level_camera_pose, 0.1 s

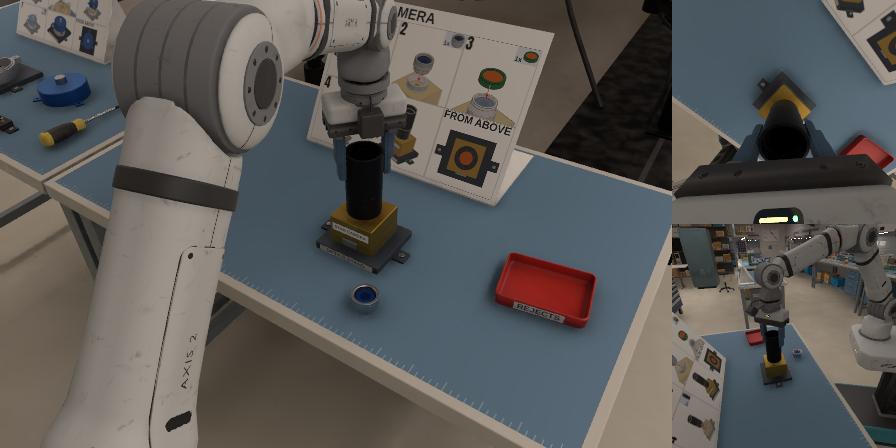R 24 488 711, -1 100 1, 97 0 23, 58. Camera 1499, -2 64 76, 100 4 0
R506622428499600501597500523058

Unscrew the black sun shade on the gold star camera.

R506622428499600500577500563046
